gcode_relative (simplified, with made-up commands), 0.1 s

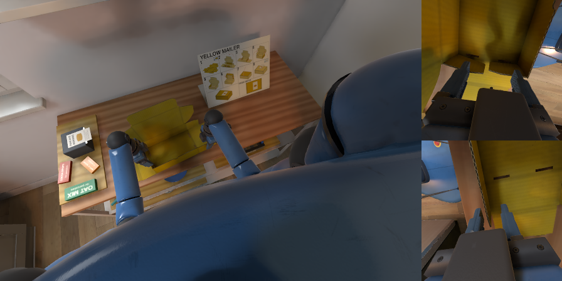R 419 -163 57, 0 15 -99, 100 5 0, 34. L 470 136 84, 2 -14 -99, -100 -4 -1, 79. Base. Camera 81 -26 893, 38 -18 -91, -43 -90 0

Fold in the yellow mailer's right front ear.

T1 G91 G1 X15.2 Y6.1 Z-0.3 A-0.1 B-0.5 C-0.1 S34.4
T2 G91 G1 X0.0 Y0.0 Z0.0 A0.0 B0.0 C0.0 S79.2
